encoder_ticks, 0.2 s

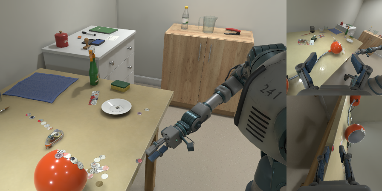R joints -9 62 -37 121 -144 -1 -87, 365 -172 23, 63 70 -34, 26 22 94, 30. L joints 11 57 27 99 -60 78 -38, 460 414 359, 53 -82 -22, -80 -57 19, 96. Torso joints 344. Base. Camera 273 540 685, 16 -86 -49, -98 -19 2
1946,2750,1627,3420,415,2038,1061,30,2168,2694,2360,3175,1371,2938,1619,96,344,0,0,2048

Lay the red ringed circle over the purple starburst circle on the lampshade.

2000,2753,1570,3393,409,2018,1058,30,2168,2694,2360,3175,1371,2938,1619,96,344,0,0,2048
